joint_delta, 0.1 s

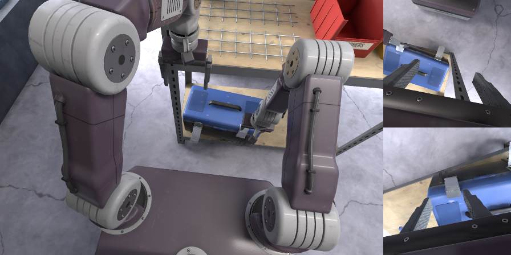R joints 0 53 122 10 -12 -4, 439 -197 372, 29 -4 -96, 11 99 -1, 64. L joints -18 20 92 0 68 18, 419 73 658, 0 0 -100, 0 100 0, 110. Torso joints 259. Camera 6 7 1152, 47 6 -88, 12 -99 0

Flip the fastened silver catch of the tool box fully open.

R471592477488372554500 L500500500501501499500
